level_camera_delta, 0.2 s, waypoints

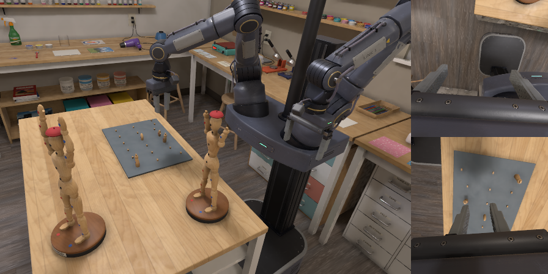R -137 486 997, 0 100 0, -71 0 -70, 35. L 327 441 709, 0 100 0, -58 0 81, 110. Base. Camera 707, 4 52 85, 100 -7 0

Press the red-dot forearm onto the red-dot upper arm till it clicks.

R497536541500512500500 L500500500 B500500500
